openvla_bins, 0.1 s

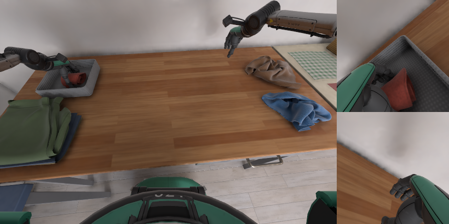R 298 -307 613, 1 47 88, 7 -88 47, 50, tips 15 15 125, 21 79 125, 4 79 125, -13 80 122, -28 82 110. L -487 -172 637, 0 54 84, 10 83 -54, 87, tips 15 4 124, 21 -98 126, 4 -98 126, -12 -98 122, -27 -95 107. Base. Head 0 49. Camera 1265, 0 -55 -84

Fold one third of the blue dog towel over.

128 128 128 128 128 128 133 128 128 128 128 128 128 128 128 128 128 128 128 128 128 128 128 127 127 128 128 128 233 128 128 128 128 128 128 128 128 128 128 128 128 128 128 128 128 128 128 128 128
